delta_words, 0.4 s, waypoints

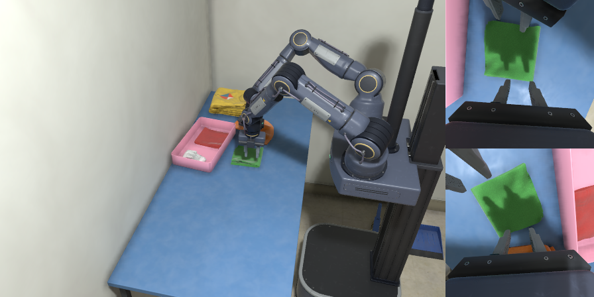R 96 1100 1521, -4 100 -6, -85 -1 53, 39. L 96 1088 1393, 1 100 9, 98 1 -21, 40. Base. Camera 1159, -2 60 80, 100 3 0

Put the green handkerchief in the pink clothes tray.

R right 50 down 5 near 20 ccw 18 tipleft 1 L right 26 down 17 away 1 tipnear 1 cw 1 tipleft 1
